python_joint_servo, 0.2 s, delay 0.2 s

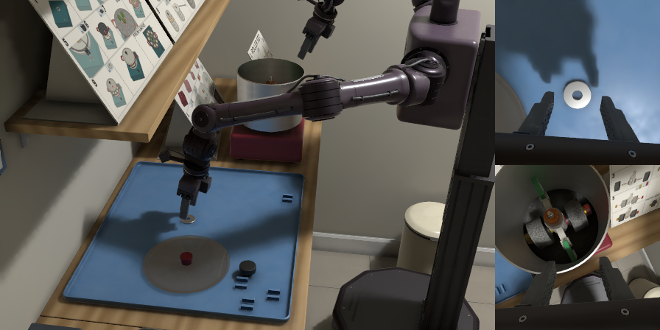R joints 149 14 -109 112 -71 30 14, 435 -16 338, 37 -5 -93, -15 -99 -1, 52. L joints 98 50 -123 55 -57 16 -75, 613 487 47, 20 2 -98, 6 -100 0, 56. Torso joints 754. Base. Camera 12 1691 1008, 29 -80 -52, -94 -34 1
right.servo_j([2.600, 0.243, -1.907, 1.949, -1.233, 0.525, 0.243])
right.gripper.move(0.052)
left.servo_j([1.705, 0.870, -2.154, 0.968, -1.000, 0.286, -1.312])
left.gripper.move(0.056)
torso.move(0.754)
base.move(0.000, 0.000, 0.000)

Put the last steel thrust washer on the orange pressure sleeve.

left.servo_j([1.635, 0.838, -2.148, 0.914, -0.947, 0.296, -1.307])
